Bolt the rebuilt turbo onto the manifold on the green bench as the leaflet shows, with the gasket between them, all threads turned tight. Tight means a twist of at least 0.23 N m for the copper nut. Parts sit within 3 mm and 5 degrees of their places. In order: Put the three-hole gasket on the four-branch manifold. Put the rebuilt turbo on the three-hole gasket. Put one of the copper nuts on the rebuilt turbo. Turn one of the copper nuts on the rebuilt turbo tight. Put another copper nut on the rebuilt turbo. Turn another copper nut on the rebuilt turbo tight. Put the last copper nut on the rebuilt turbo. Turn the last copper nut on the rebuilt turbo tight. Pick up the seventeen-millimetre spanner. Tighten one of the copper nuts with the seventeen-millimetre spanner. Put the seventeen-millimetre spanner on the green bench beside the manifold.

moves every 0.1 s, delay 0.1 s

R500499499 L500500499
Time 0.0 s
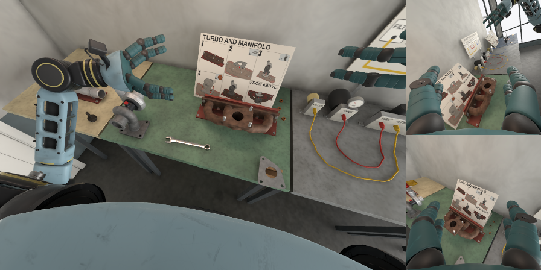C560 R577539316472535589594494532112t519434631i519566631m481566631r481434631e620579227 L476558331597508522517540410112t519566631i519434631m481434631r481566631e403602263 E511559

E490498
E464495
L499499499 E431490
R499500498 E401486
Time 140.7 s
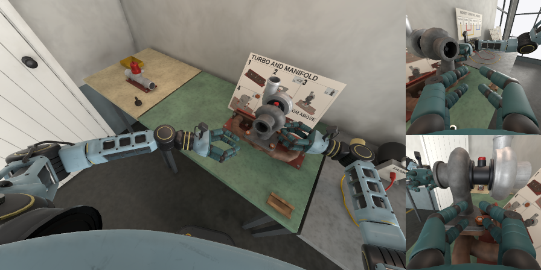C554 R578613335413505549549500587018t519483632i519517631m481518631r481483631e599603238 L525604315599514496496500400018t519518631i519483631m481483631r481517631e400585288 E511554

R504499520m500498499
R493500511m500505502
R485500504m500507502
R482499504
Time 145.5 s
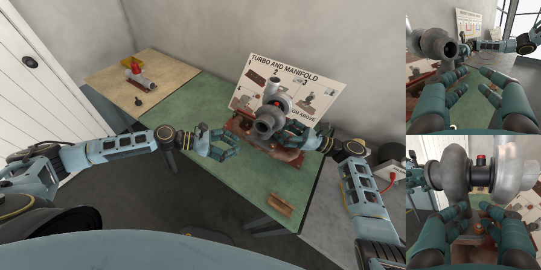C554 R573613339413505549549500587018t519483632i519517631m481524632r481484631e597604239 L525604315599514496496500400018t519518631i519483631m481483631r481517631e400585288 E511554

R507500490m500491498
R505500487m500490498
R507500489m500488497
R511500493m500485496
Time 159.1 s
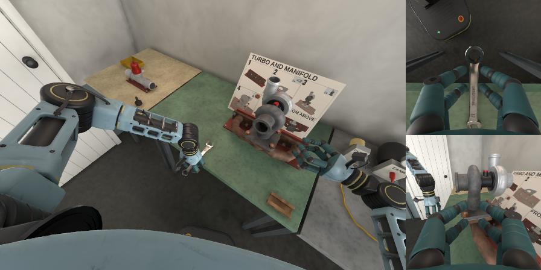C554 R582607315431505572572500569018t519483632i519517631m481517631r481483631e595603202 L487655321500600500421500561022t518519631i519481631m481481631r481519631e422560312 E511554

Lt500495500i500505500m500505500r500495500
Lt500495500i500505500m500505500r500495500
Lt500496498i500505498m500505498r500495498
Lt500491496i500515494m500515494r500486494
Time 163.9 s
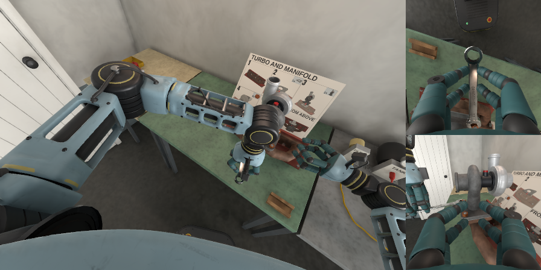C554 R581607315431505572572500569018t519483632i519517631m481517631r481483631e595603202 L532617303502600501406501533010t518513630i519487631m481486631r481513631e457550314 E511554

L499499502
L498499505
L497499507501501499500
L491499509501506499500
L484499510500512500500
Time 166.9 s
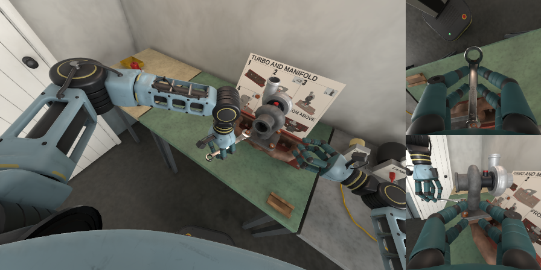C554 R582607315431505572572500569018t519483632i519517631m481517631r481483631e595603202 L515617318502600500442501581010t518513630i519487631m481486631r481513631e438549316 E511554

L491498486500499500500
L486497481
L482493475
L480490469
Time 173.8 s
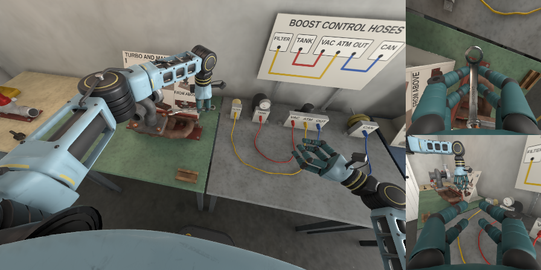C554 R582607315431505572572500569018t519483632i519517631m481517631r481483631e595603202 L499617372499600501513501401010t519514631i519487630m481487630r481514631e447555315 E511554

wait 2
L497499499499499500500t500487495i500523488m500525487r500475486
L496499500498498500500
L493500500497497500500
L490500500497497500500
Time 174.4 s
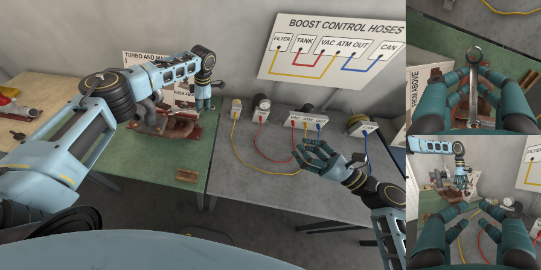C554 R582607315431505572572500569018t519483632i519517631m481517631r481483631e595603202 L498617373499600499515500401010t519514631i519487630m481487630r481514631e448555315 E511554

L489500498498497500500e495498500
L489500497e491497500
L491499496
L493499497
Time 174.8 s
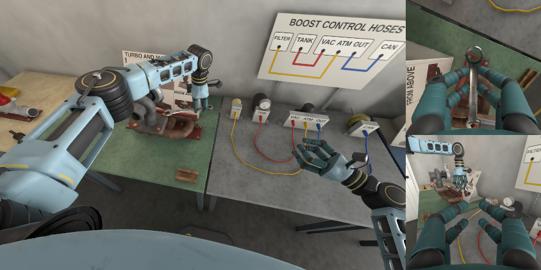C554 R582607315431505572572500569018t519483632i519517631m481517631r481483631e595603202 L495617372499600498517498402010t519514631i519487630m481487630r481514631e445554315 E511554

L496499497499500500500
L497499498
hold
hold
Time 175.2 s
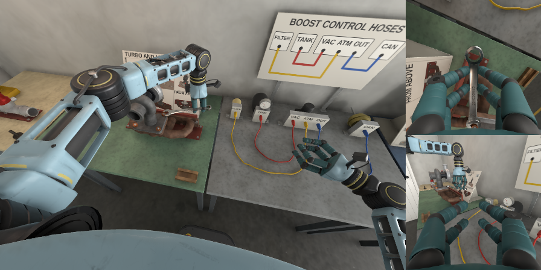C554 R582607315431505572572500569018t519483632i519517631m481517631r481483631e595603202 L494617372499600497517497402010t519514631i519487630m481487630r481514631e444554316 E511554

hold
hold
hold
L499499498
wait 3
L497499498
L496499497
L493499496
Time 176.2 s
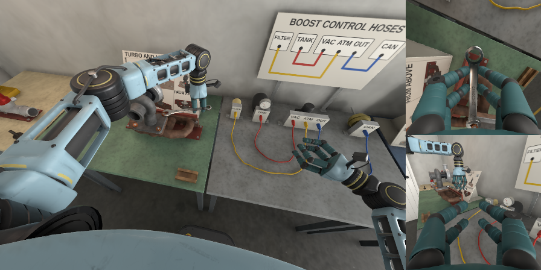C554 R582607315431505572572500569018t519483632i519517631m481517631r481483631e595603202 L494617372499600497517497402010t519514631i519487630m481487630r481514631e443554316 E511554

L492499493500501500500
L494499487500507500500
L497499480500512500500
L499499475500517500500
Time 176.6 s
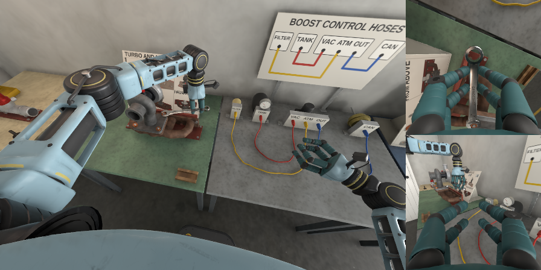C554 R582607315431505572572500569018t519483632i519517631m481517631r481483631e595603202 L492617369499600497513497401010t519514631i519487630m481487630r481514631e439554315 E511554

L499499472500519500500
L498499472499520500500
L496499473499519500500
L495499475499518500500
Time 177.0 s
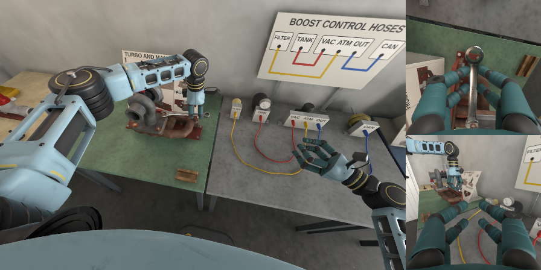C554 R582607314431505572572500569018t519483632i519517631m481517631r481483631e595603202 L492617361499600498492498400010t519514631i519487630m481486630r481513630e432554315 E511554

L494499477499517500500e485496497
L493499478499516500500
L493499478499516500500
L492499479500516500500
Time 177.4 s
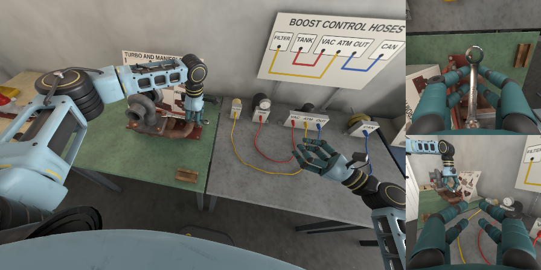C554 R582607314431505572572500569018t519483632i519517631m481517631r481483631e594603202 L491617354498600498472498404010t519514631i519487630m481486631r481513630e426553314 E511554

L492499480500515500500
L493499484500512500500
L494499488499508501500
hold
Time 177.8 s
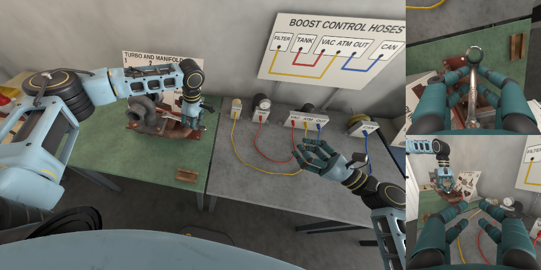C554 R582607314431505572572500569018t519483632i519517631m481517631r481483631e595603202 L489617348498600499457498410010t519514631i519487630m481486631r481513630e423553312 E511554

hold
L498499497
L498499497500500500500
hold
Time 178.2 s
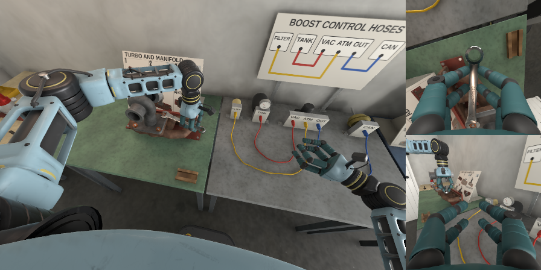C554 R582607314431505572572500569018t519483632i519517631m481517631r481483631e595603202 L488617347498600498455497411010t519514631i519487630m481486631r481513630e422553312 E511554

hold
hold
L499499500
L500499501500498500500
L501499503500496500500
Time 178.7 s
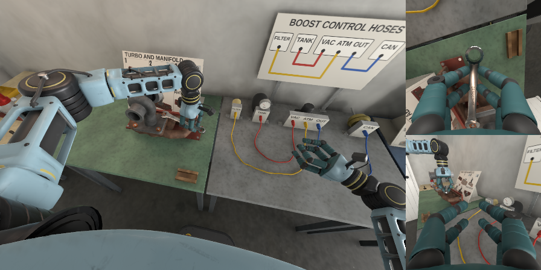C554 R582607314431505572572500569018t519483632i519517631m481517631r481483631e595603202 L488617347498600498454497411010t519514631i519487630m481486631r481513630e422553312 E511554

L502499504500495500500
L504499504t499486495i501522489m501526486r501475487
L507499502
L513498499
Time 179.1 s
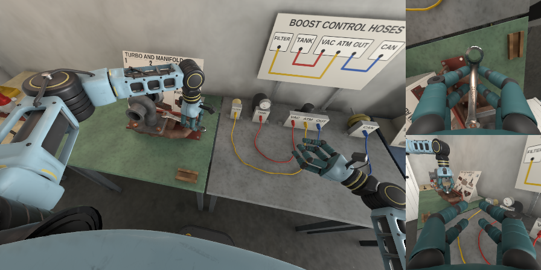C554 R582607315431505572572500569018t519483632i519517631m481517631r481483631e595603202 L490618349498600498458497409010t518514631i519487630m481486631r481513630e424553313 E511554

L519497497
L525493495
L527488491
L520480480
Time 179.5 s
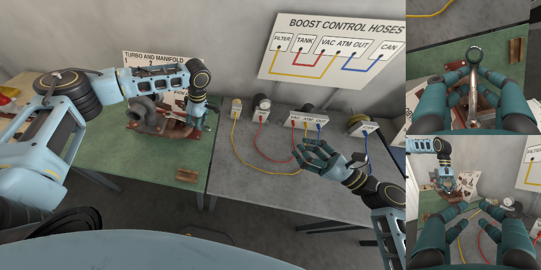C554 R582607315431505572572500569018t519483632i519517631m481517631r481483631e595603202 L496616348498600498458497409010t518514631i519487630m481486630r481514631e430553315 E511554

L509474467e495486500
L501472453
L496477447
L497498453
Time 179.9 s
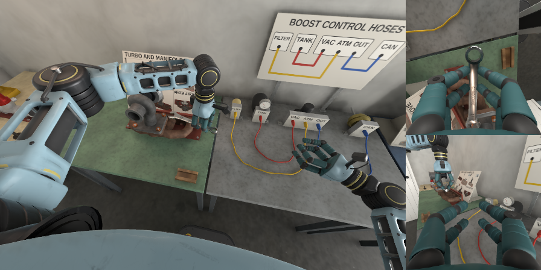C554 R582607315431505572572500569018t519483632i519517631m481517631r481483631e595603202 L500609338498600498458498409010t518514631i519487630m481486630r481514631e427549314 E511554

L498519466500501500500
L492528482
L485525493
L482515499
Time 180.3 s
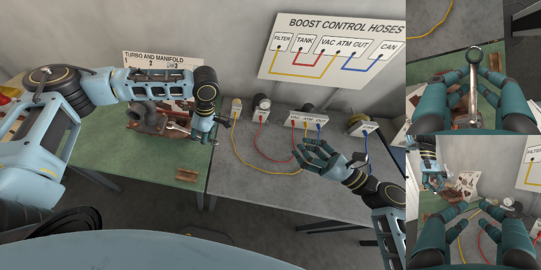C554 R582607315431505572572500569018t519483632i519517631m481517631r481483631e595603203 L499613328498600499458498409010t518514631i519487630m481486630r481514631e424552313 E511554

L484508500
hold
L495501499
hold
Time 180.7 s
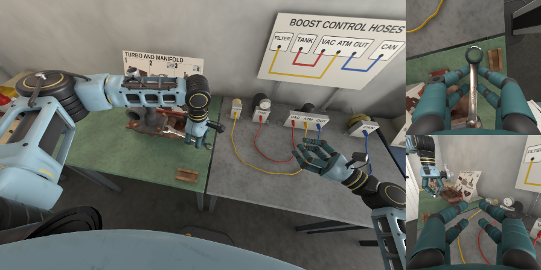C554 R582607315431505572572500569018t519483632i519517631m481517631r481483631e595603202 L495616328498600499457498410010t518514631i519487630m481486630r481514631e421553312 E511554

hold
hold
hold
L498499500500499501500
L497500502500498501500
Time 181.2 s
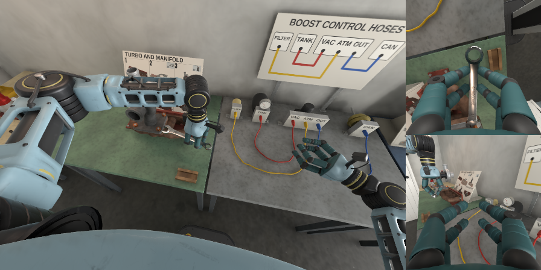C554 R582607315431505572572500569018t519483632i519517631m481517631r481483631e595603202 L494617328498600498457498410010t518514631i519487630m481486630r481514631e421553312 E511554

L495500505500496500500
L493500506500496500500
L491500506500496500500
L490500504
